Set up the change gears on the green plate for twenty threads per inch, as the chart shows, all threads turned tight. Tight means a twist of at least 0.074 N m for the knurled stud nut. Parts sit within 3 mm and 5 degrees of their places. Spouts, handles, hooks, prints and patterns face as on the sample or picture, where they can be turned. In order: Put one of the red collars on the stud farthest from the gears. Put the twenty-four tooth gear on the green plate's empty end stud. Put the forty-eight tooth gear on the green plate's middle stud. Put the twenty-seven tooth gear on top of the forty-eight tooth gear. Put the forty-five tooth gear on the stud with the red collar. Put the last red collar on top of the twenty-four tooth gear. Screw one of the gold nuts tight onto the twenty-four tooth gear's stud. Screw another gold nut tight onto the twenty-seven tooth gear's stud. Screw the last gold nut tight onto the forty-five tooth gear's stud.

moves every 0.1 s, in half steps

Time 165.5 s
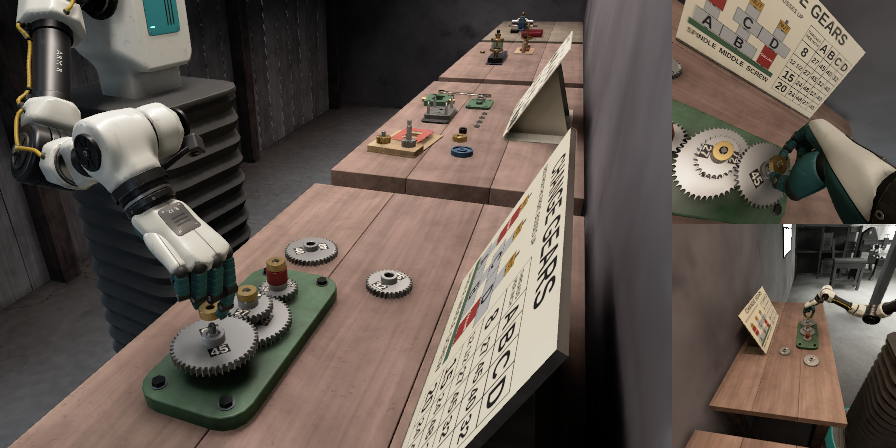C526 R457599385500600500584500446013t516527624i516564625m507545563r490542556l478542551e383570452

hold
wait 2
R498496502
hold
hold
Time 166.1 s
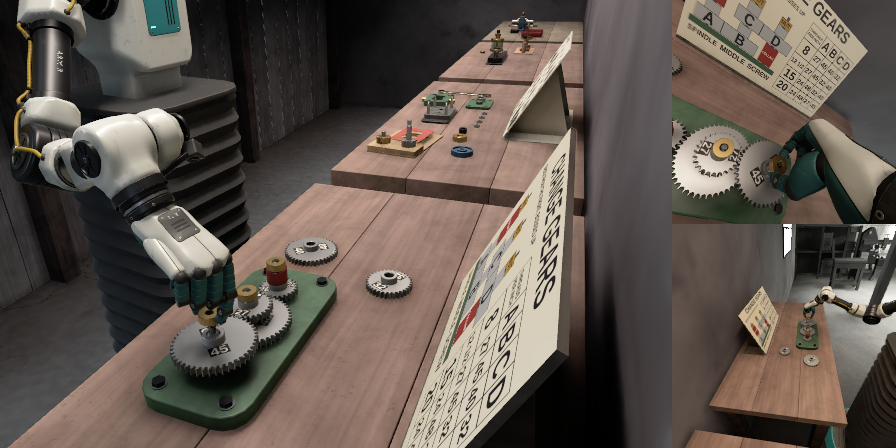C526 R457600384500600500584500447013t516527624i516564625m507545563r490542556l478542551e382570452

R498502502
R500508502
R500510502
R501508504
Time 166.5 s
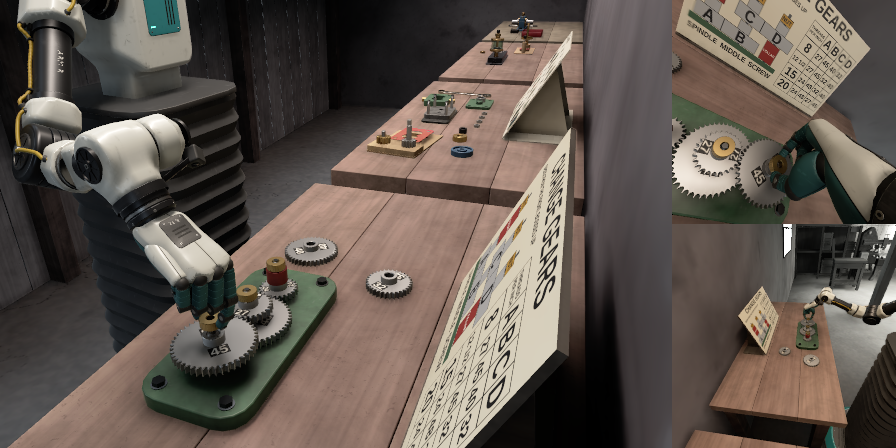C526 R457602384500600500584500446013t516527624i516564625m507545563r490542556l478542551e382571453

R498508502
R499510504500506500500
R498506502500534500500
R499502504500568500500
